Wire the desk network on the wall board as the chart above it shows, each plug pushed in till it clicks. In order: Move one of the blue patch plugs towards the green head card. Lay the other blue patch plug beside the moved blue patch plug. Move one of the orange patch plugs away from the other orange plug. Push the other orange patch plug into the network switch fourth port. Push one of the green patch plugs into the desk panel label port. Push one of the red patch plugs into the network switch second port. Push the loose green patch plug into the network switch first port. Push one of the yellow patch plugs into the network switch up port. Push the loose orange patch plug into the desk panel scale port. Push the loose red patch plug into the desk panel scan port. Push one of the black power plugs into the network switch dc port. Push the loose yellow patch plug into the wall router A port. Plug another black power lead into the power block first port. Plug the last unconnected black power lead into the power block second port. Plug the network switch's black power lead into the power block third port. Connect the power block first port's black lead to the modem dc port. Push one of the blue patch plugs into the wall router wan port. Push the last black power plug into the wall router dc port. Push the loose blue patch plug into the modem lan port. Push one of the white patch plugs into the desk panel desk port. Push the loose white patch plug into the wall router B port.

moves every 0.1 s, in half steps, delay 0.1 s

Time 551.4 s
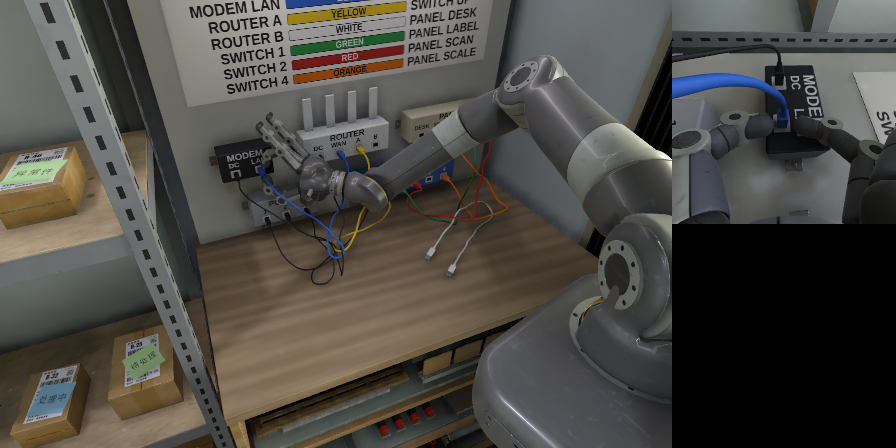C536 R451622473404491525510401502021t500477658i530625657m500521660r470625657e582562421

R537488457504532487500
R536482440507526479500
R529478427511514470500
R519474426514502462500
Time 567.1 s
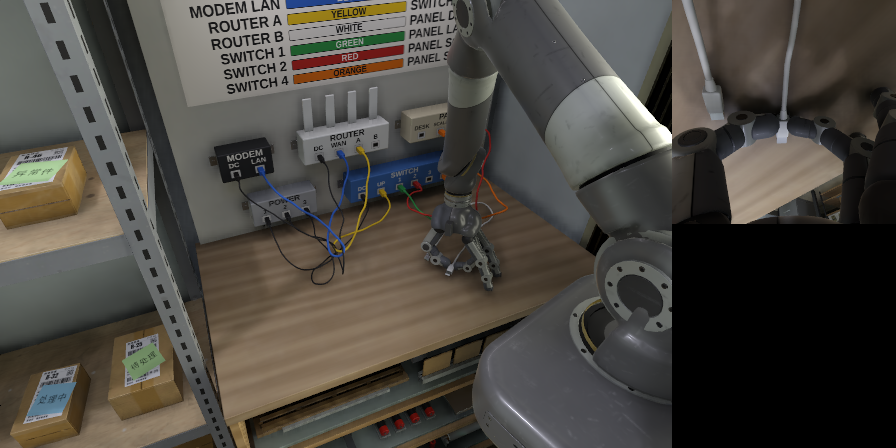C536 R565676441502599484587490451007t500483658i530600674m500513659r470593677e552523402

R501512498t500505497i500492504m500494498r500498501
R501514498t500504497i500493503m500496499r500502499
R501512498501500509500t500504498i500494503m500497499r500504498
Rt500503498i500497501m500497499r500507497
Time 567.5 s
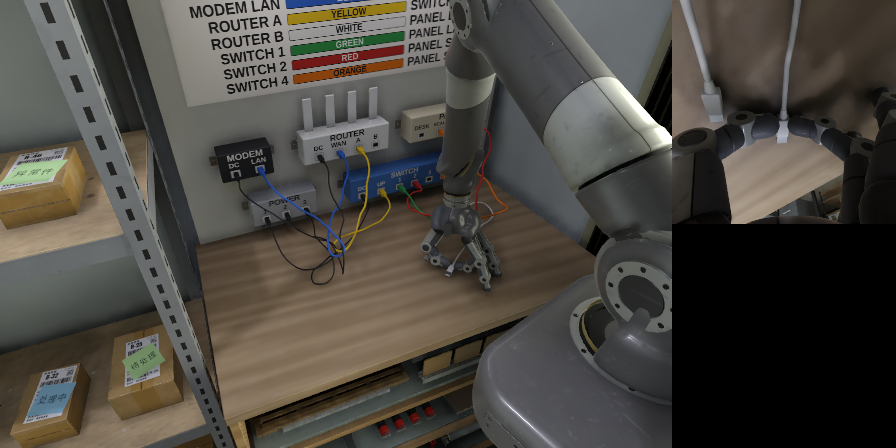C536 R565676441503599484586489451008t500483658i530600674m500514660r470590678e551524402

Ri500501499m500497499r500510495
R503508499t500502499i500505498m500497500r500512494
Ri500507497m500498500r500512494
Ri500507496r500511494
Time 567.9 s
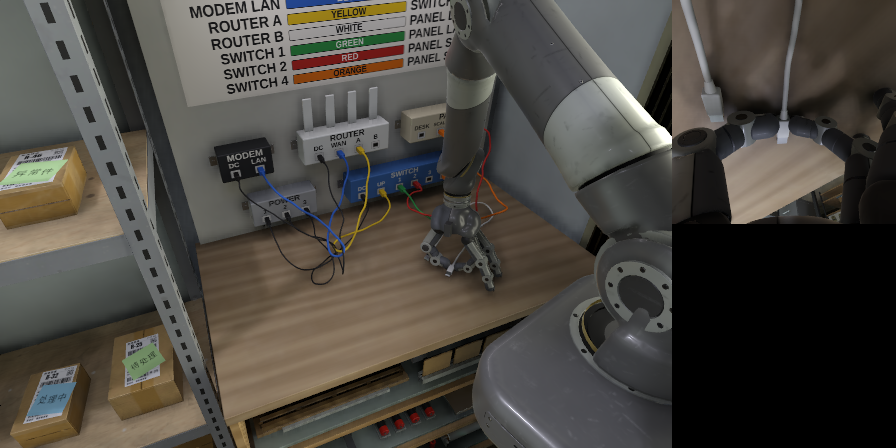C536 R565677441502599484587490451009t500483657i530603672m500515660r470600674e552524403

R501506498t500502499i500505496r500508495
Ri500505496r500506496
Rt500503499i500505496m500495499r500506496
R501506498t500509496i500502499m500485493r500502498
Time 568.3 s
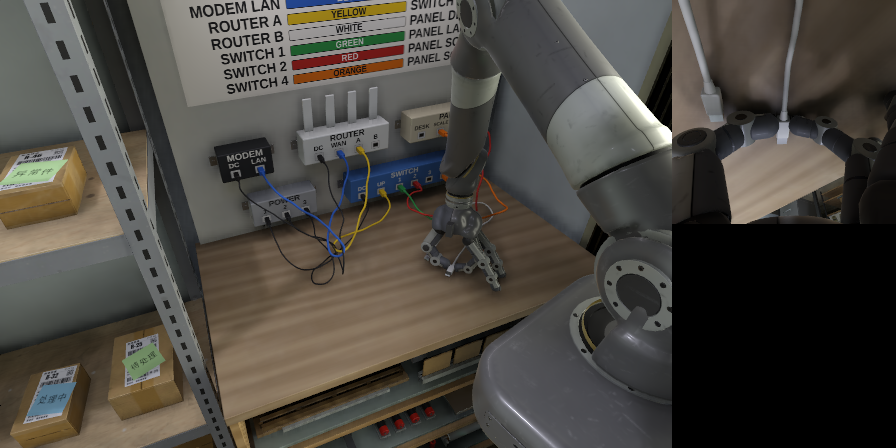C536 R565677441500599484587492451009t500483657i530611667m500515660r470611667e554524403

R501506498t500516491i500497502m500475484r500497502
R501508498t500521487i500494504m500468478r500492505
Ri500492505r500492505
R503508499i500492505m500469479r500492505
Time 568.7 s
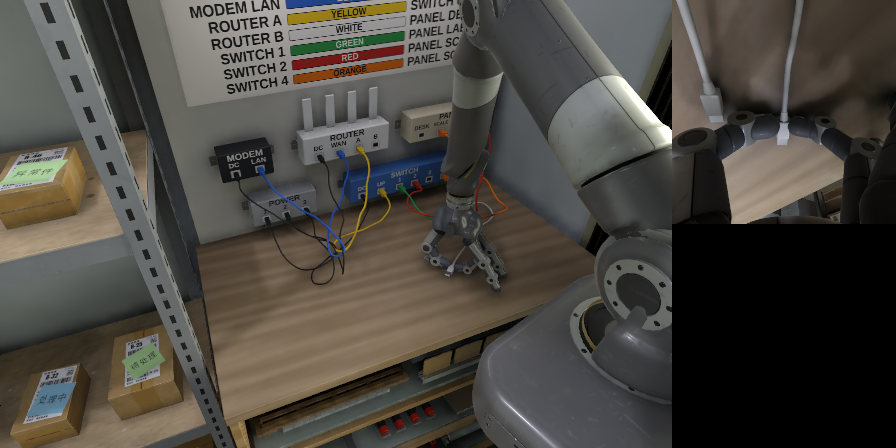C536 R565677441499599485587493451007t500483657i530613666m500514659r470610668e555524403

Ri500492505r500492505
R501506498i500492505r500492504
Ri500492505r500493504
R501504498
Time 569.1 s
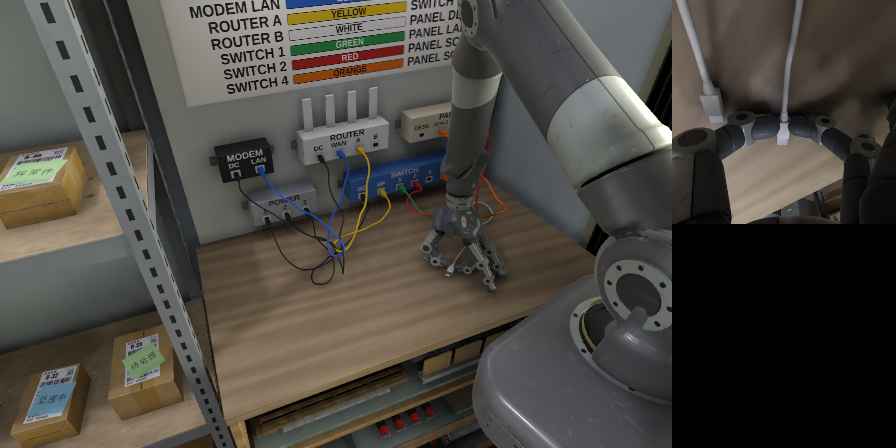C536 R565677441500599485587492451007t500483657i530612667m500514659r470601673e554524403

Ri500492505r500495502
hold
R500504500i500492505m500469478
hold
hold
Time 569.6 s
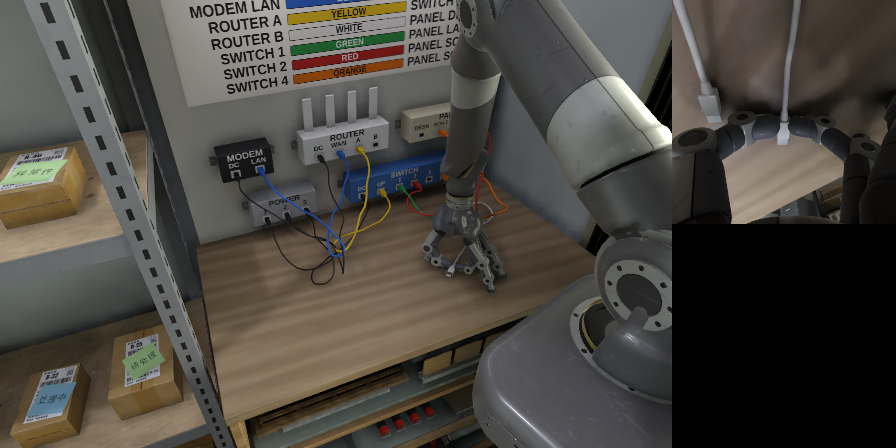C536 R565677441501599484587491451007t500484657i530609668m500514659r470597675e554524403

R498496499i500492505
R498482499
R497460501i500492505r500498501
R500444500i500492504
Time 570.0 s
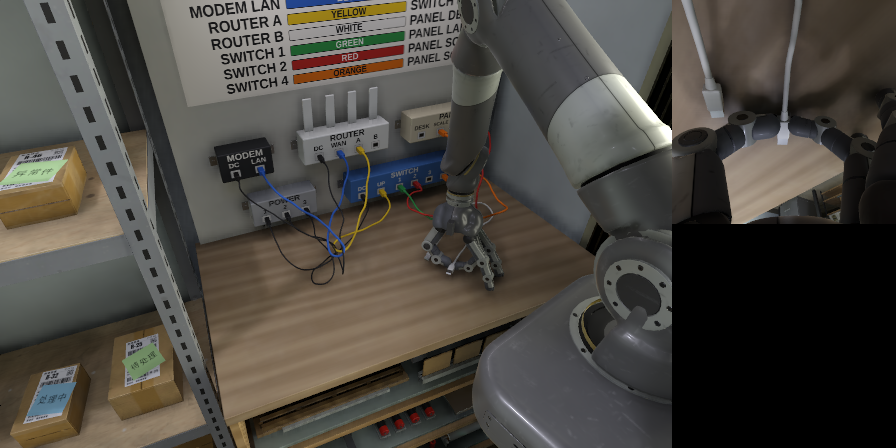C536 R565674441500599484587492451007t500484657i530603672m500514660r470596676e554522402

R500448500
R500462500
R500480500i500497501
R500494500
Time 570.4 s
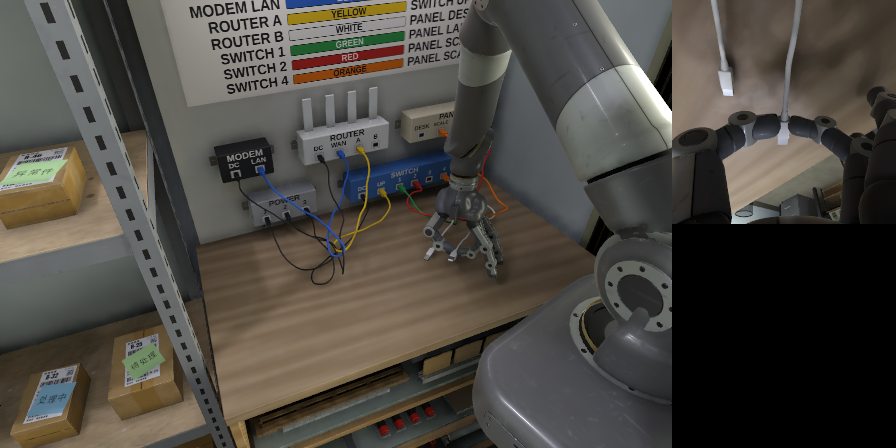C536 R565664441499599485587493451007t500484657i530597675m500514659r470595676e555515397

hold
hold
Ri500509496r500507497
Ri500519489r500518490
Ri500519488r500519489
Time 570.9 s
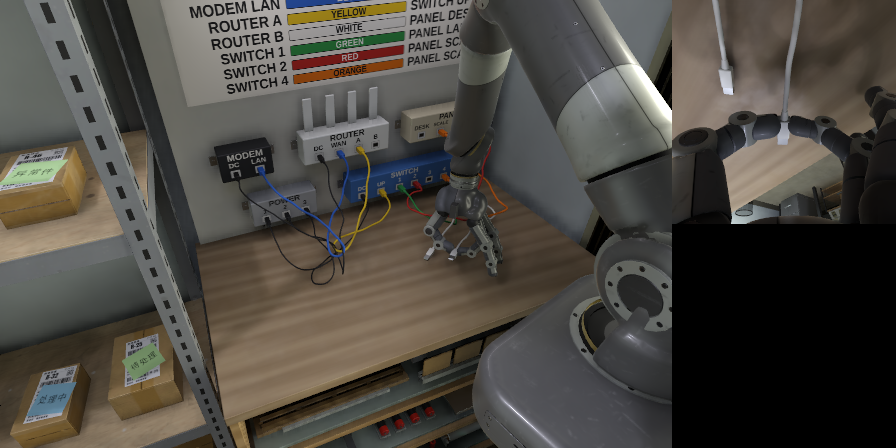C536 R565664441499599485587493451007t500484657i530596675m500514659r470596676e555514397

Ri500519487r500519487
Ri500513490r500515489
Ri500509493r500512491
Ri500507495r500507494
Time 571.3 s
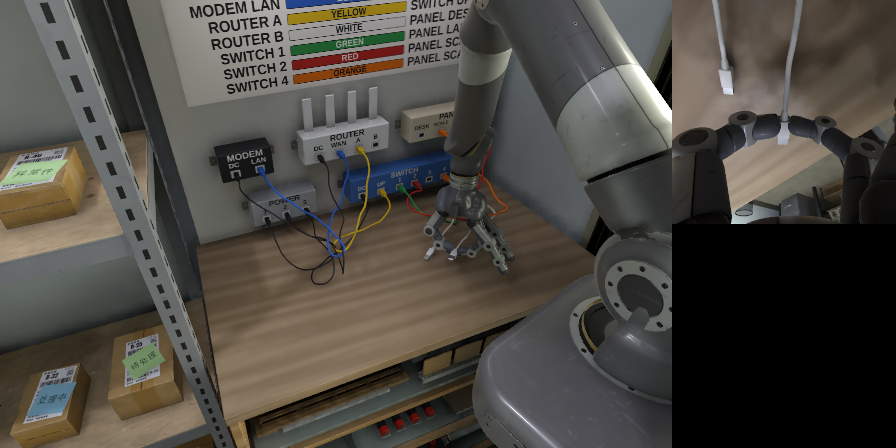C536 R565664441499599485587493451007t500484657i530620661m500514659r470619661e555514397

hold
hold
R501492504500510500500
R503482511500522500500
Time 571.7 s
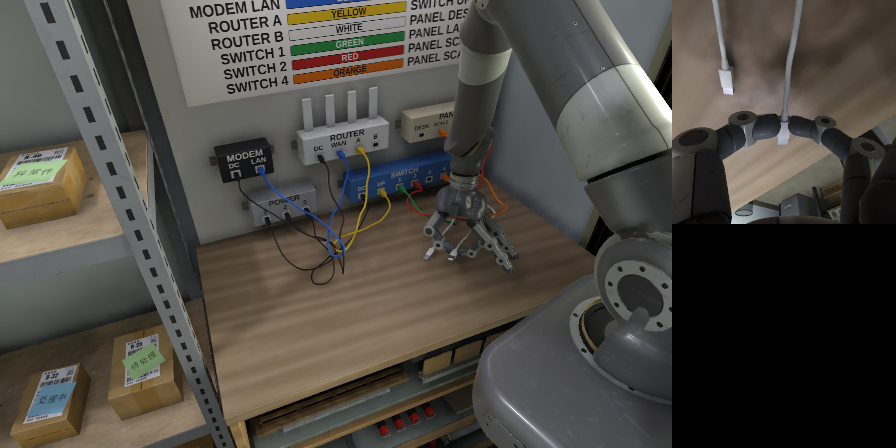C536 R565664441499599485587493451007t500484657i530626656m500514660r470625656e555514397

R504470520500538500500
R504462526500554500500
R505456531500562500500
R506452533500564500500
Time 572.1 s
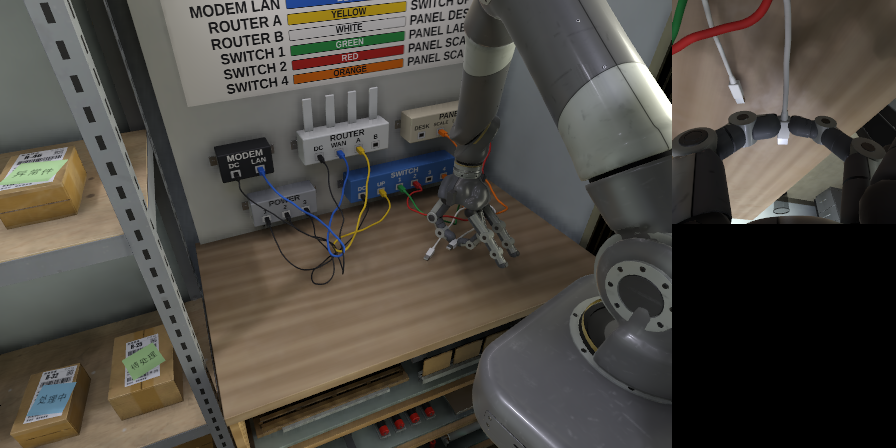C536 R565658445495599486569493428007t500484657i530626655m500514660r470626656e555512395

R504450533499566502500
R504450535499566502500
R504454541500566500500
R502456549501566503500
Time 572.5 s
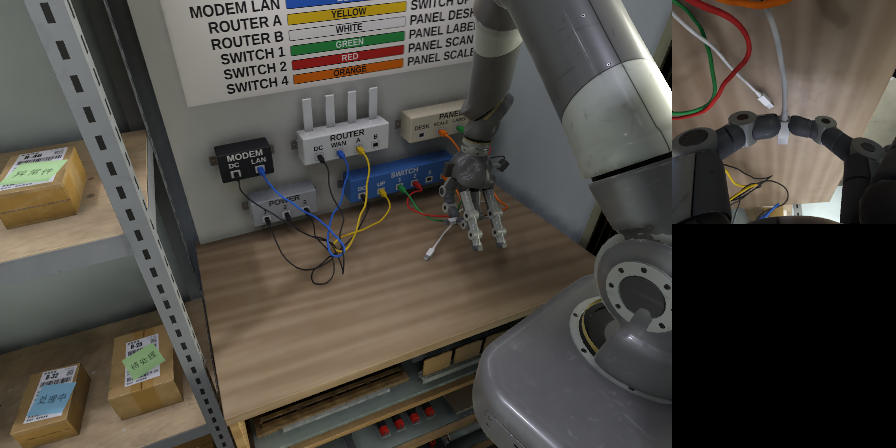C536 R566647453488599490524493403007t500484657i530626655m500514660r470626656e556509392

R498456554501566503500
R497458558503566503500e505496497
R496460560503566503500
R498460560505566504500
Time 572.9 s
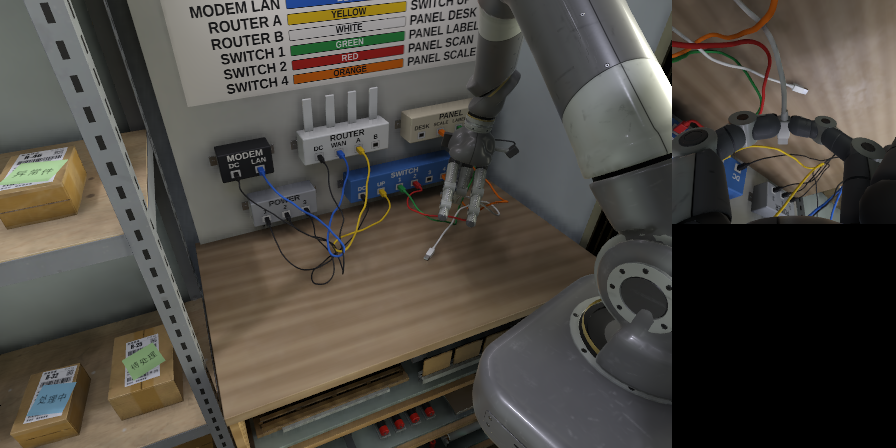C536 R566637465483599499473494404007t500484657i530626655m500514660r470626656e556507391

R497460562505566504500
R495460563506566502500
R491464570506562500500
R487468576504556499500
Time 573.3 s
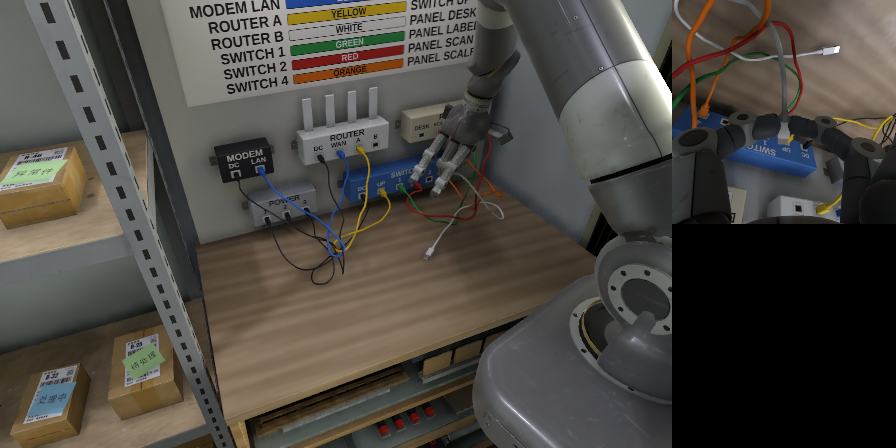C536 R565628479484598511428496430007t500484657i530626655m500514660r470626656e553508391

R482478576504542501500
R481488574504526501500
R482498566503514499500
R481506555
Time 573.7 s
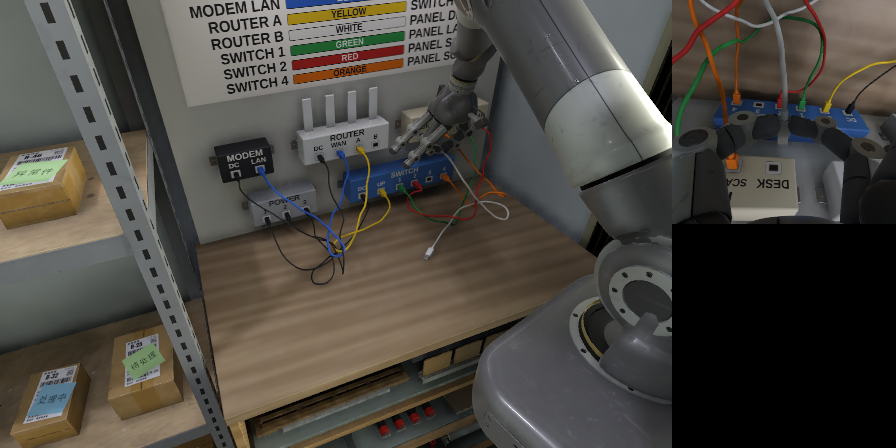C536 R562623496488598518410497457007t500484657i530626655m500514660r470626656e549516395

R484506539
R488504524
R495500511
hold
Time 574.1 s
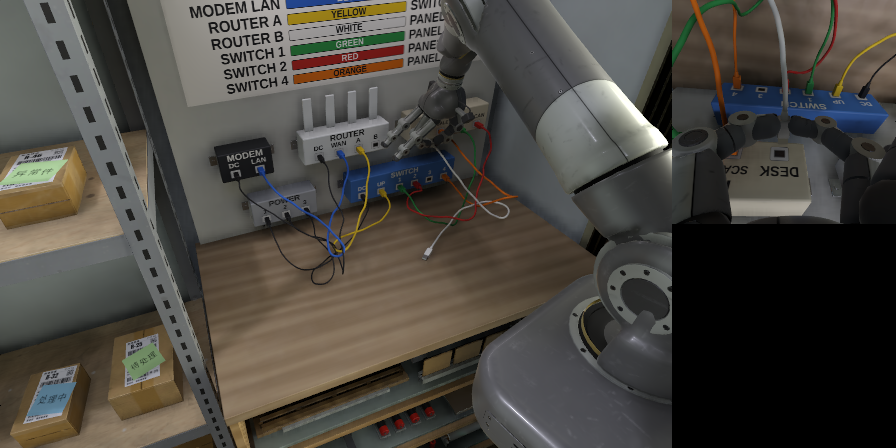C536 R558624506490598518409498459007t500484657i530626655m500514660r470626656e549523401

hold
hold
hold
R500498508
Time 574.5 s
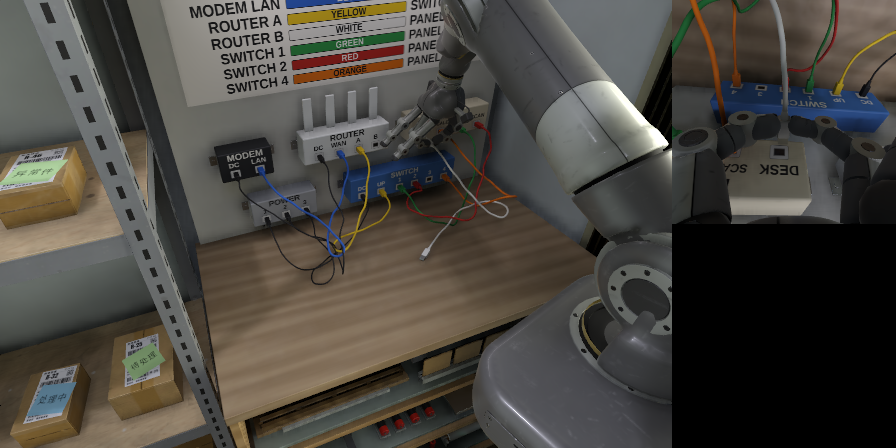C536 R558624506489598519409498459007t500484657i530626655m500514660r470626656e549523401

R500496515500498500500
R499498516
R496500513
R495500511
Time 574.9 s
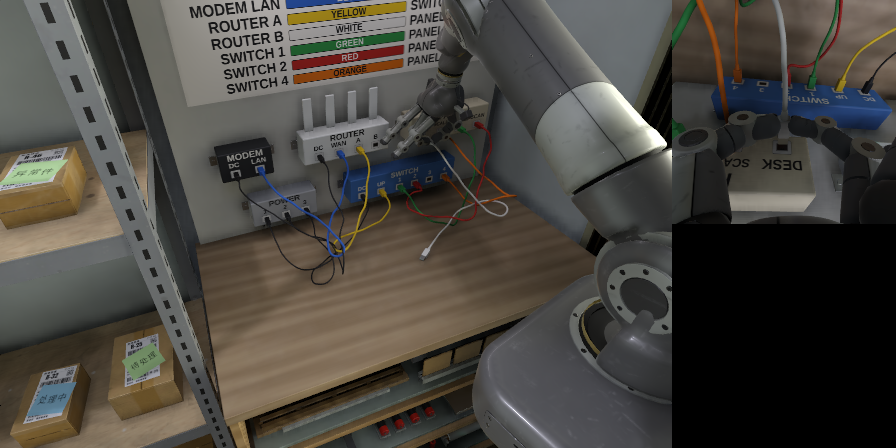C536 R558623509489598519409498459007t500484657i530626655m500514660r470626656e550525403

R495498511
R498500508
R498500508501500503500
R496498507515500507500
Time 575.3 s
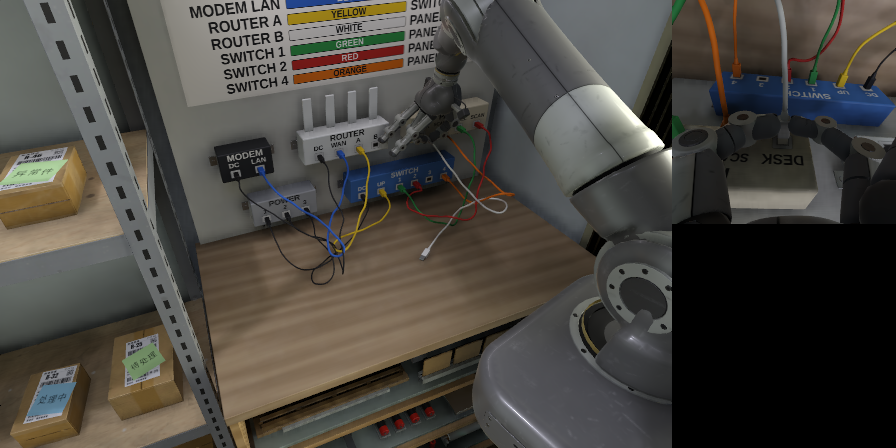C536 R557623511489598519409498459007t500484657i530626655m500514660r470626656e551527404

R496496507526500512500
R496492507531502514500
R498492506533502515500
R498492506533502515500e532450477
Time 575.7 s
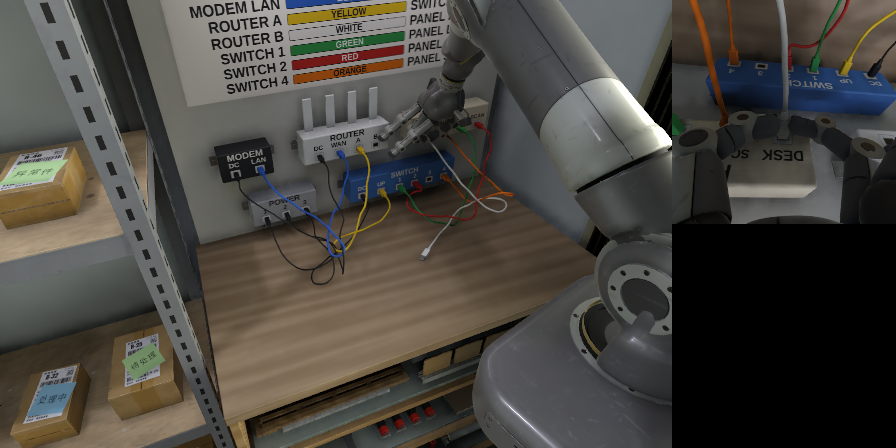C536 R556623512482592534409497458007t500484657i530626655m500514660r470626656e551520400

R498492506529502513500
R500494508518500508500
R496496511
R496496511
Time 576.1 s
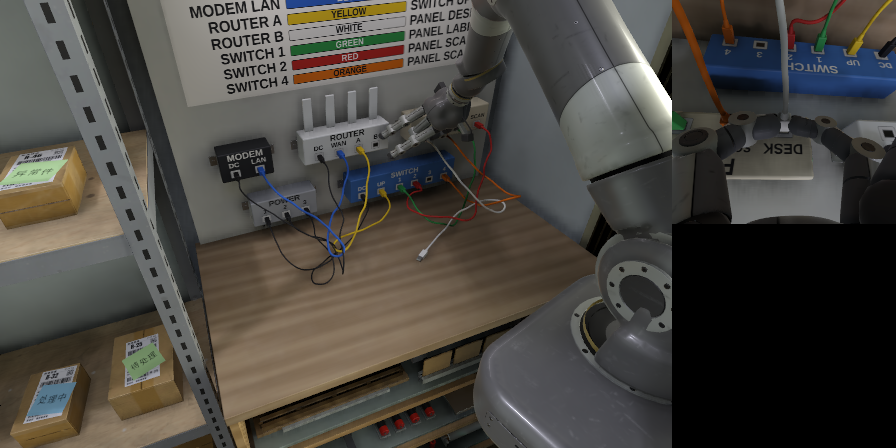C536 R556622512475582551409498458007t500484657i530626655m500515660r470626656e557512396

hold
hold
R496494511503502499500
R496492513504502495500
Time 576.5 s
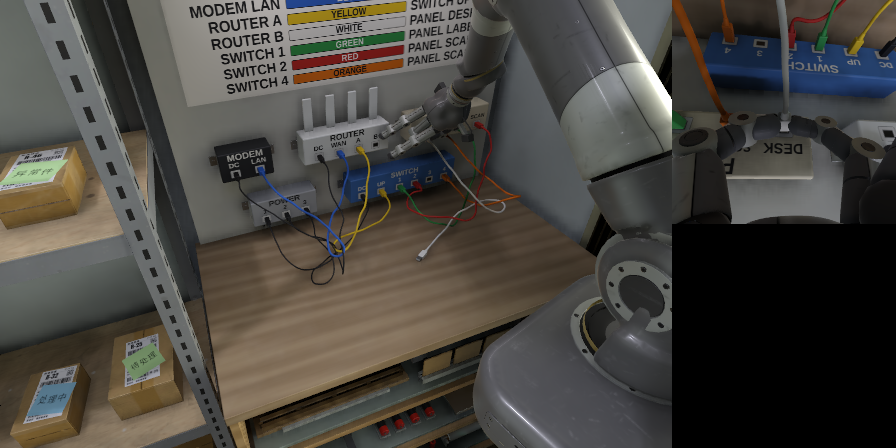C536 R556622512475582551409498458007t500484657i530626655m500515660r470626656e557512396

R496496513504500493500
R496500513
hold
R496500513499502504500
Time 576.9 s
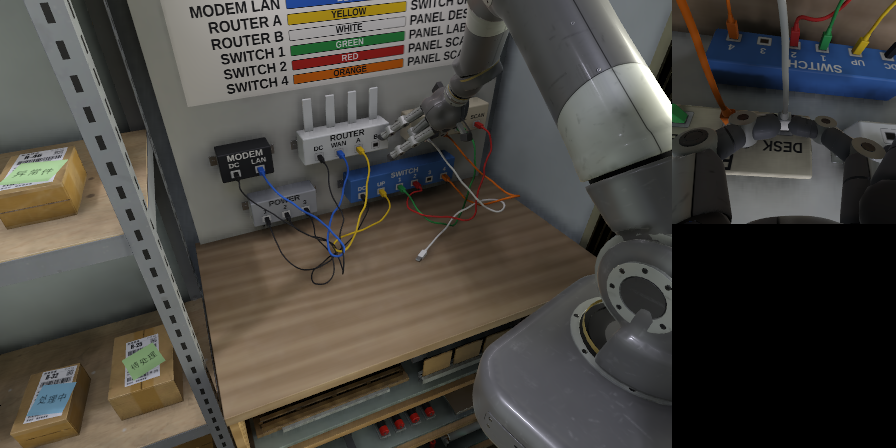C536 R556622513478582553409502458007t500484657i530626655m500515660r470626656e555512395

hold
hold
R495500515501500504500
R494500519498500506500
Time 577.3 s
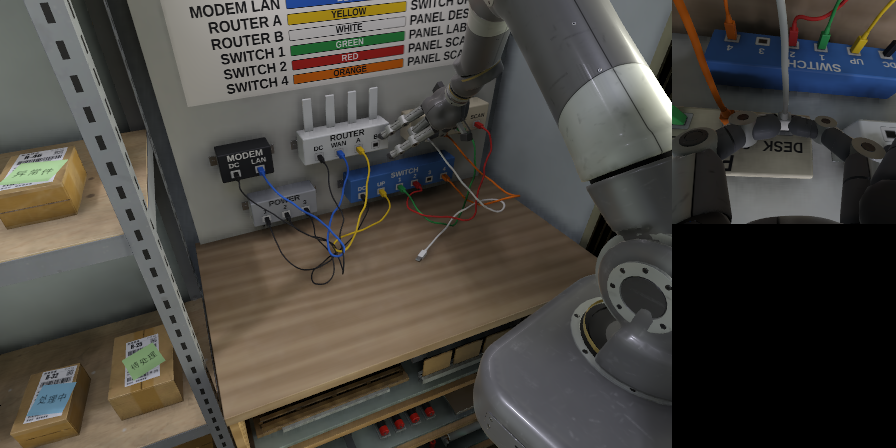C536 R556622513477582552409500458007t500484657i530626655m500515660r470626656e556512396

R493500521
R493500521
R491500522
Rr500497503
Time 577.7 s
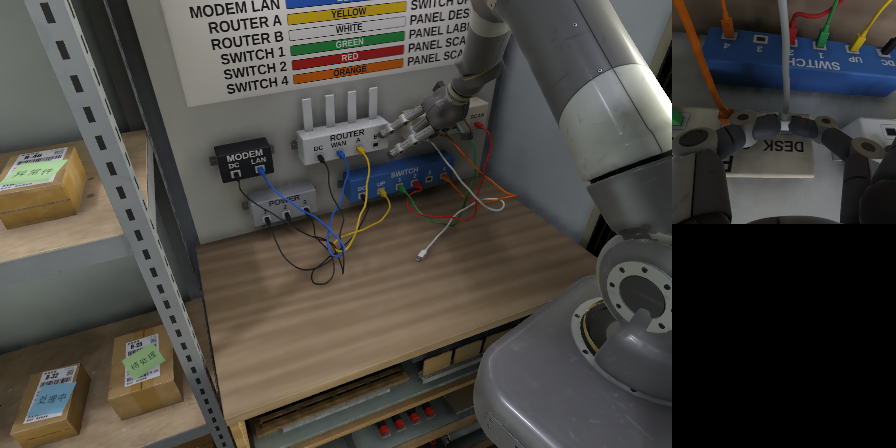C536 R556622514474582551410498457007t500485657i530626655m500515660r470626655e557514397

R493502523r500495505
R493502521r500493506
R496502511r500494506
R500502500
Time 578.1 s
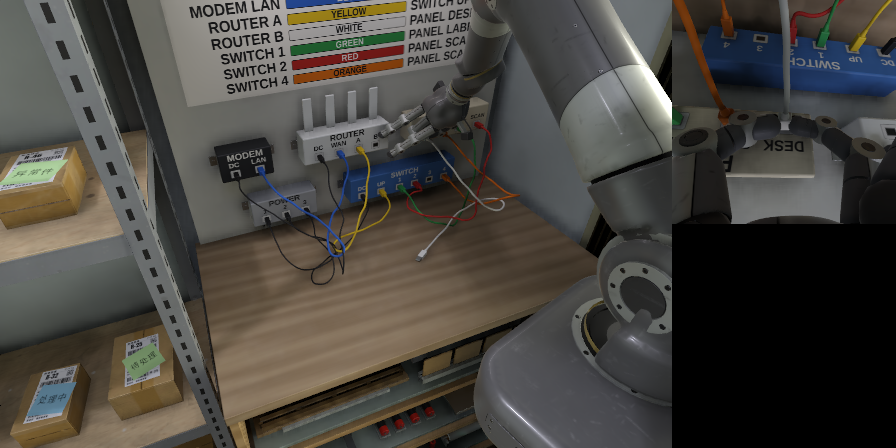C536 R556622514474582551410498457007t500485657i530626655m500515660r470626656e557514397

R501502498
hold
hold
Rt500510494m500482490r500501499
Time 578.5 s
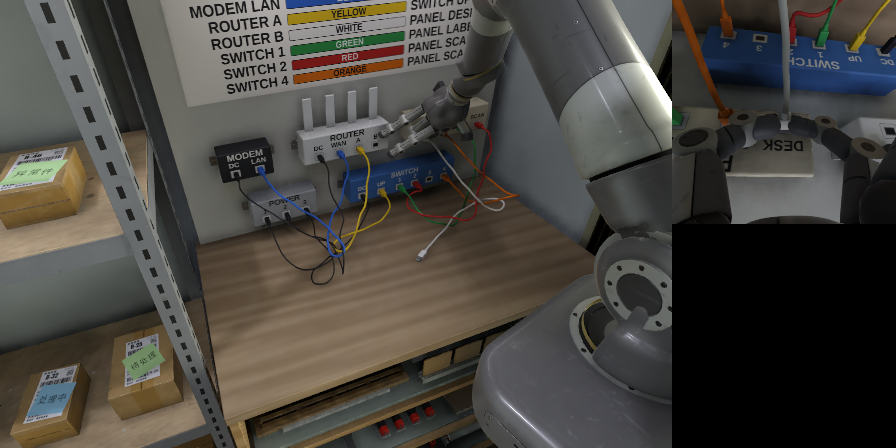C536 R556622514474582551410498457007t500484657i530626655m500514660r470625657e558513396

Rt500500499m500499500r500500499
Rt500498500m500501500r500499500
Rt500497500m500502500r500499501
R501500503t500496500m500503500
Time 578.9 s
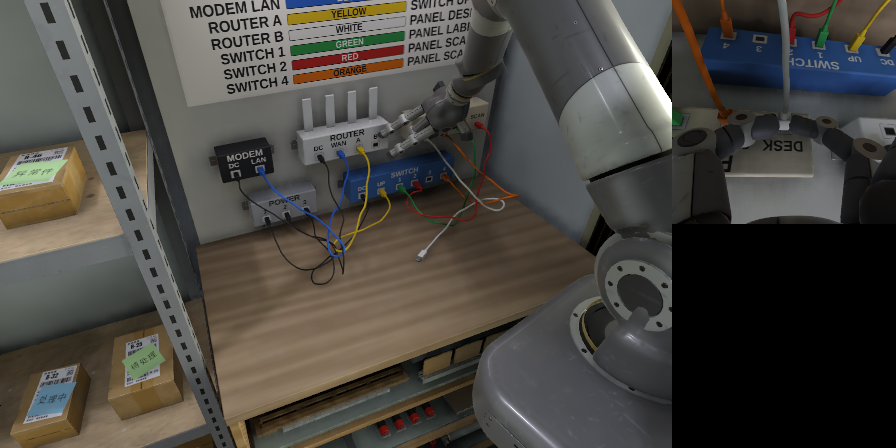C536 R556622514474582551410498457010t500483657i530626655m500516661r470625656e557513396

Rt500494500m500505499r500497503
Rt500493501i500499501m500505500r500499501
Rt500493501m500503500r500499501
hold
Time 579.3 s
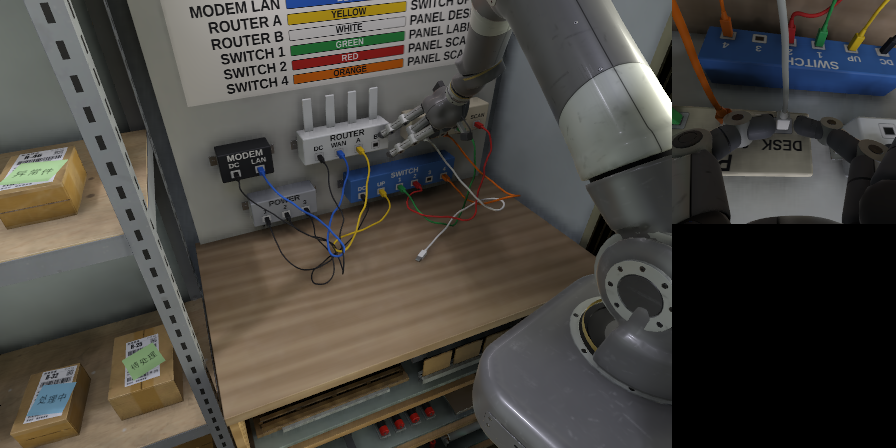C536 R555622514474582551410498457018t500479657i530626656m500521660r470625657e557512396

Rt500494502
hold
hold
R504500501t500495503
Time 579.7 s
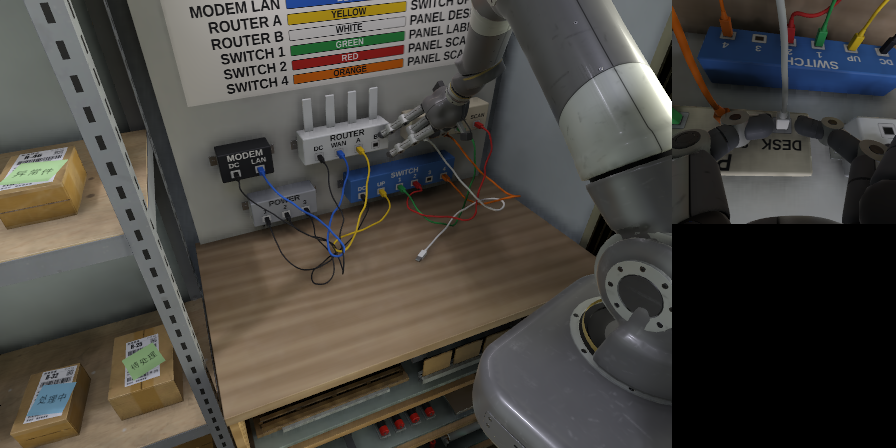C536 R555622513474582551410498457020t500477657i530625656m500521660r470624657e557512396

R504496499
R509486490
R514474475
R518464455t500501500
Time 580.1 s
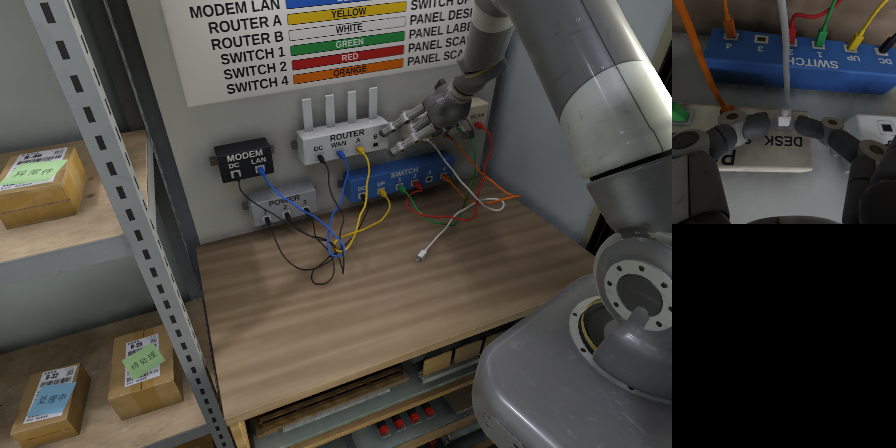C536 R557619512475582552409498458024t500474659i530625656m500521660r470624657e557511395

R522460438498496499500t500503499
R519470426496484499500
R515494417492470498500
R508522414489454496500
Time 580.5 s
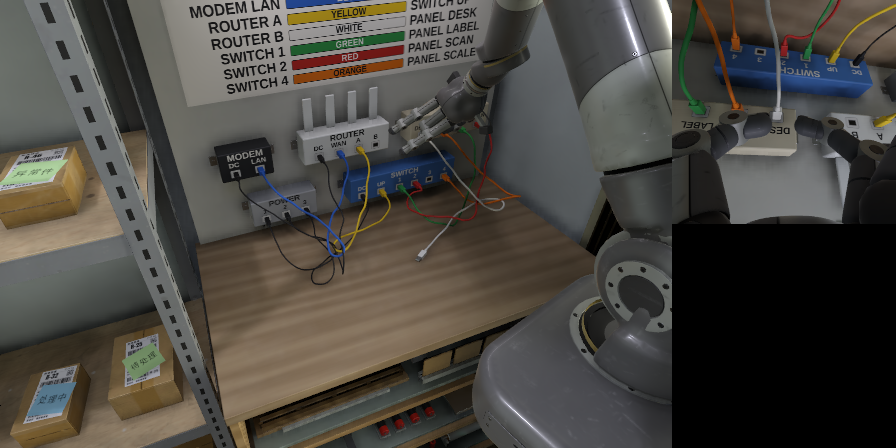C536 R561612497471583548413498451022t500476659i530625656m500521660r470624657e561501386

R497546415485438493500t500501499
R491562422487428490500
R484570432487422488500
R476572442488420486500
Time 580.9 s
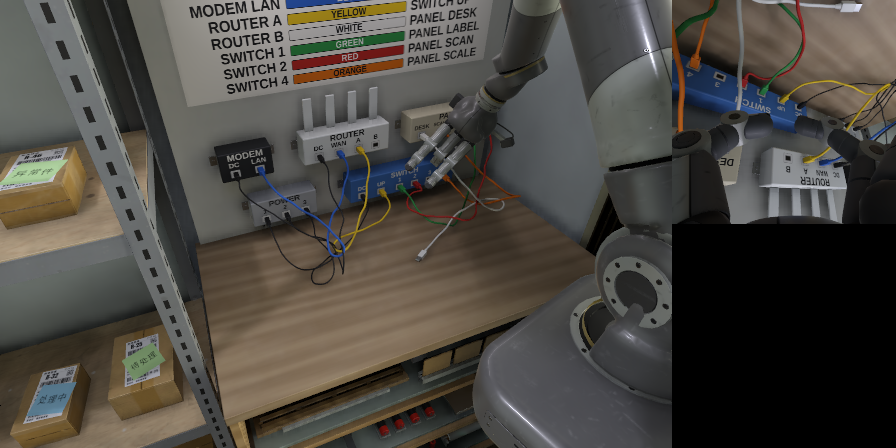C536 R560623479459588524446497416021t500477658i530625656m500521660r470624657e566500387

R471574451489418482500
R470574455491418481500
R468572456495418482500
R471572453500418481500
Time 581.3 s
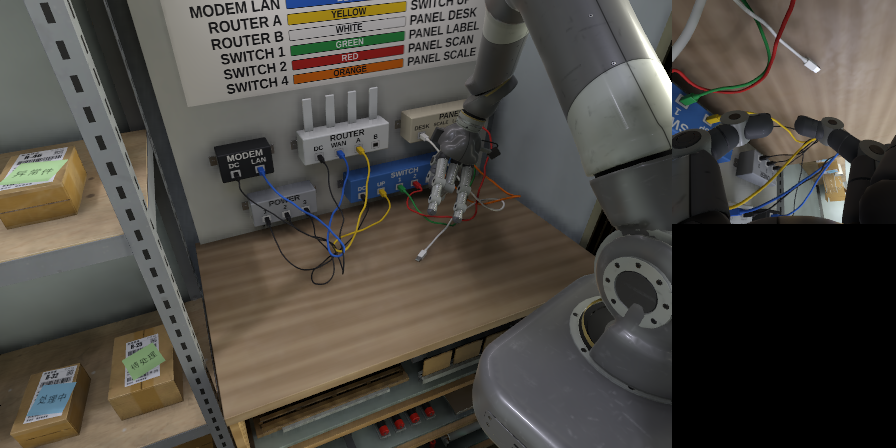C536 R554639467467594493506495400021t500477658i530625656m500521660r470624657e562511396

R472572449504420480500
R474568450505424483500e449524497
R479560452507432485500
R485548460508446488500
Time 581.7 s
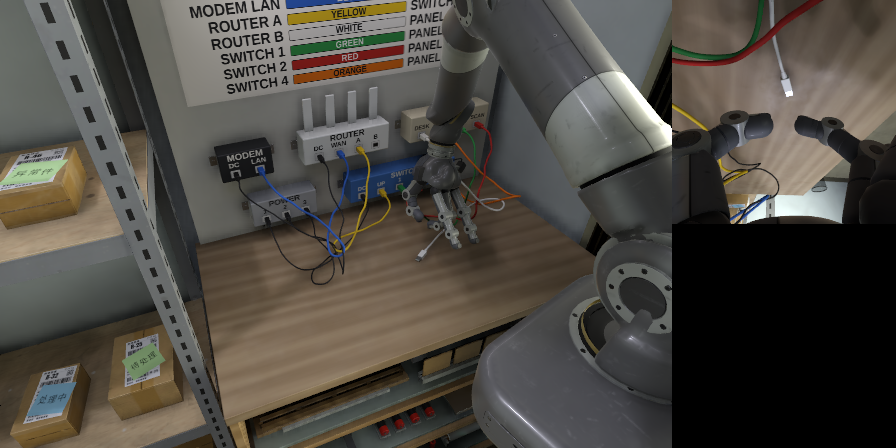C536 R548655456488598482562493422021t500477658i530625656m500521660r470624657e551519398

R488532471507462492500
R493518481504480495500
hold
R501500498501500498500
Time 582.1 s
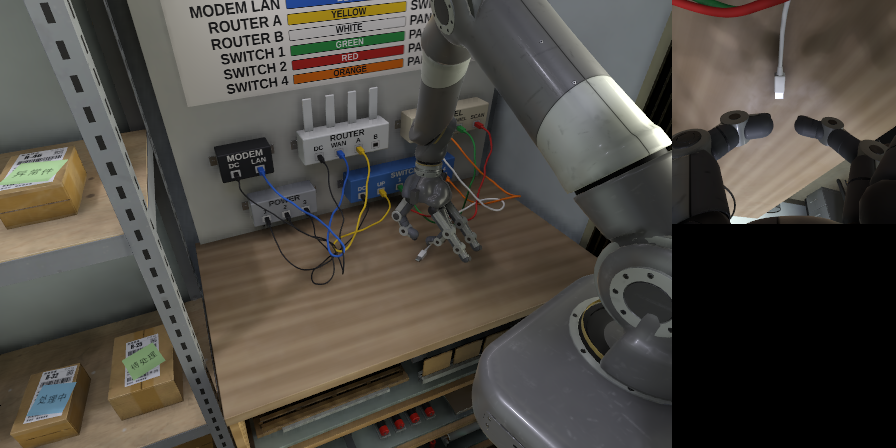C536 R546662451498599484579492439021t500477658i530625656m500521660r470624657e544520396

R500498500500500500500
hold
hold
R504512508
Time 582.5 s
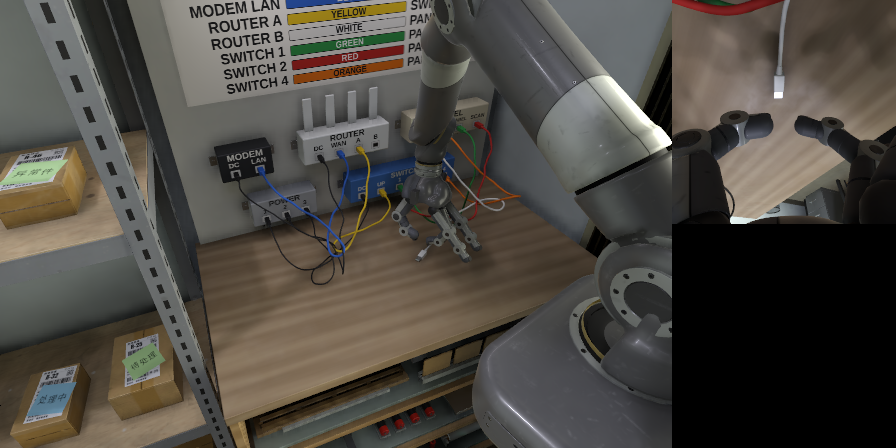C536 R546661451498599484579492439021t500477658i530625656m500521660r470624657e543520396

R507524513
R511540518
R512550523
R509550518501498498500
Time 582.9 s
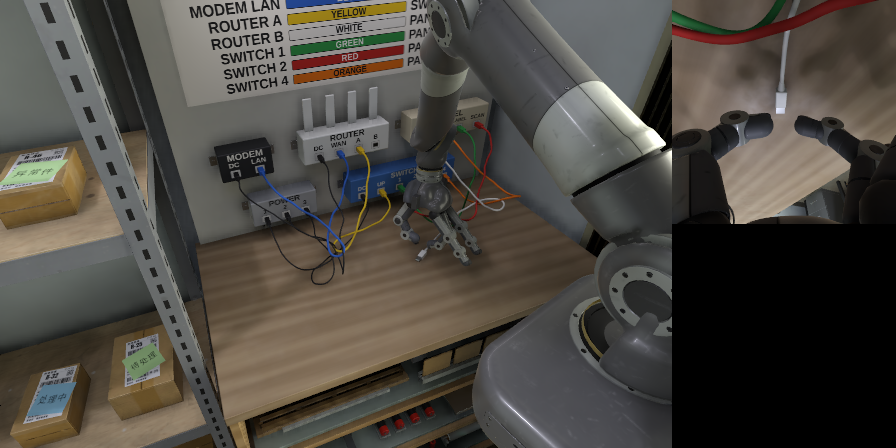C536 R548668454498599483579491439021t500477658i530625656m500521660r470624657e544525399

R505540510
R501524503502500501500
R503512499
hold
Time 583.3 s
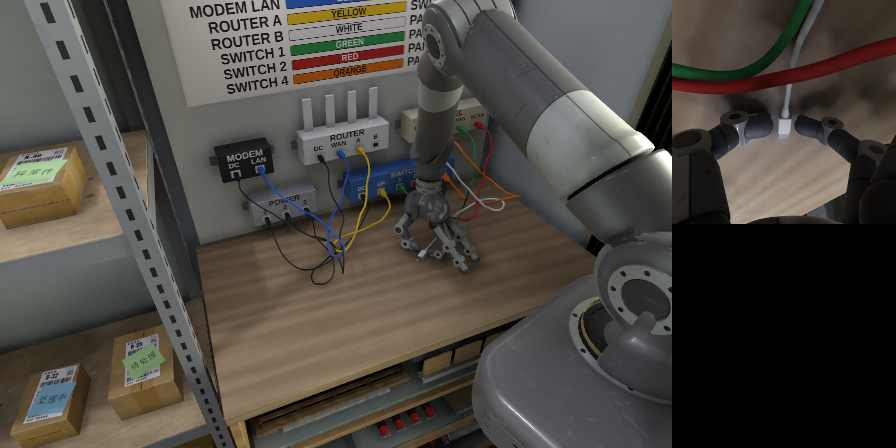C536 R549676456498599483579491440021t500477658i530625656m500521660r470624657e544532404

hold
R498500499
hold
R500500500t500504500m500496500
Rm500495500
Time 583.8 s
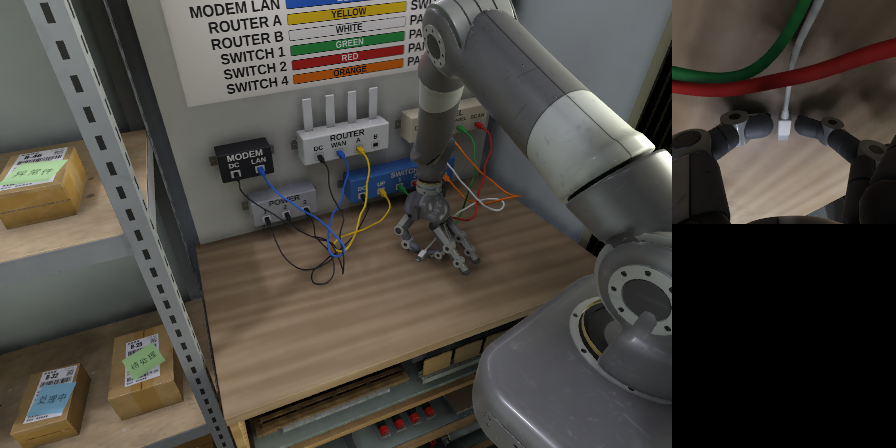C536 R549676456498599484579491439021t500477658i530625656m500521660r470624657e544532404

R500502500t500504500m500495500
Rt500504500m500495500
Rm500495500
Rt500499500m500499499
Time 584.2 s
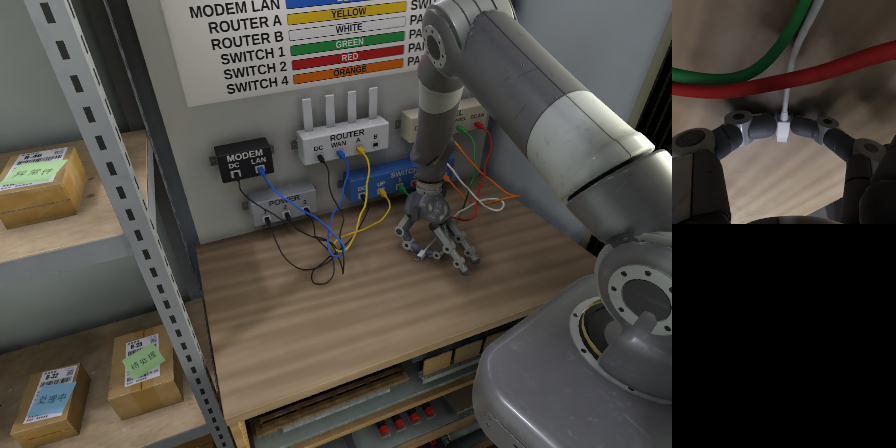C536 R549676456498599484579491439012t500481658i530625656m500516660r470624657e544532404

R500498500t500506496i500496504m500488492r500497502
R500490500t500514491i500493506m500476484r500494505
R500478500t500519487i500493506m500470478r500493506
R500458500i500492506m500471480r500492506
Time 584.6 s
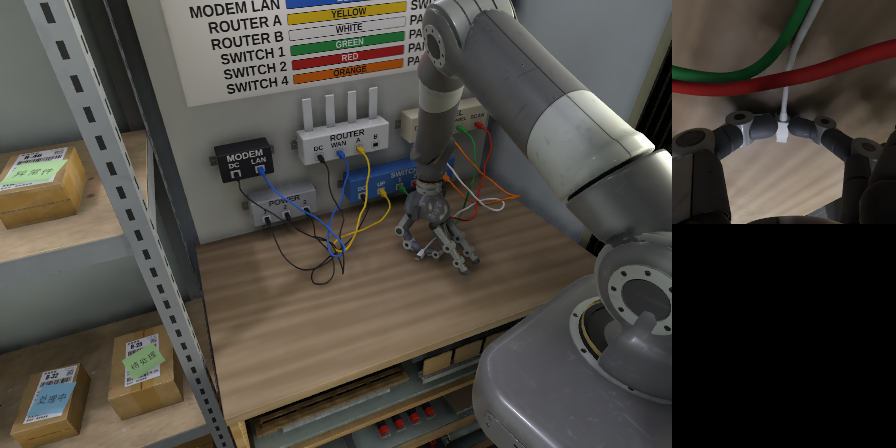C536 R549676456498599484579491439008t500482657i530622659m500513659r470621660e544532403

R501438498t500519489i500492506m500470479r500492506
R500424500i500492506r500492506
R500422500i500492505r500492505e511450472
R502436501i500492505r500492505e511460478
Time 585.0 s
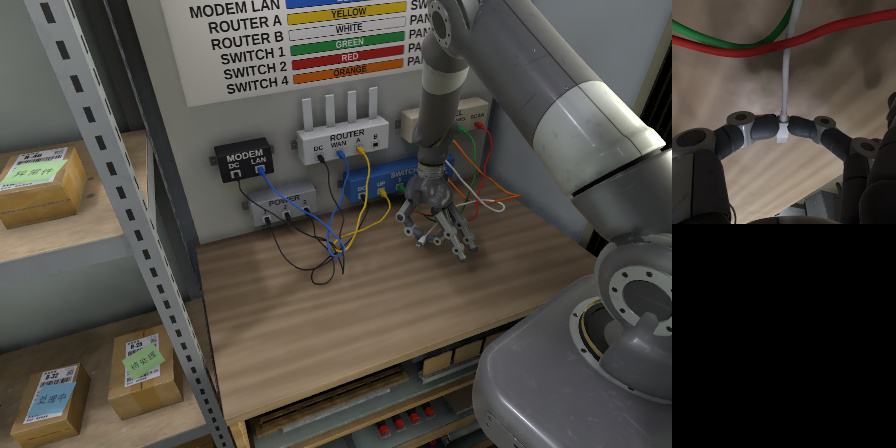C536 R549663456498599484579492439007t500483656i530613667m500514659r470612667e544523398

R500458500i500492505m500469478r500492505e507476485
R500480500i500492505r500492505
hold
hold
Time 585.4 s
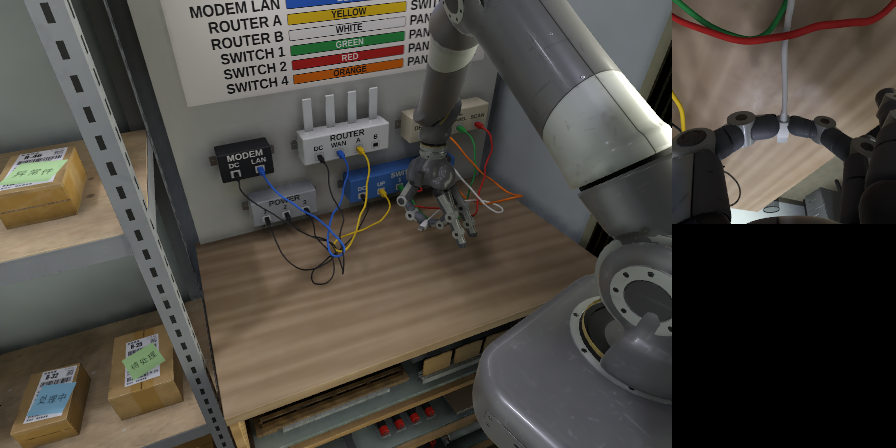C536 R549653456498599484579492439007t500483656i530603673m500514659r470603673e546517395

hold
Ri500515490r500515490
Ri500519488r500519488
Ri500519487r500519487
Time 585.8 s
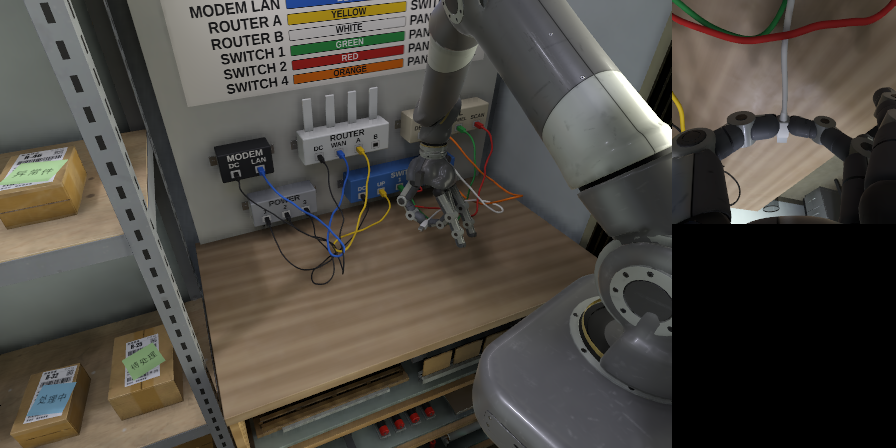C536 R549653456498599484579491439007t500483656i530607670m500514659r470606671e546517395

Ri500515488r500515488
hold
hold
Rr500504496
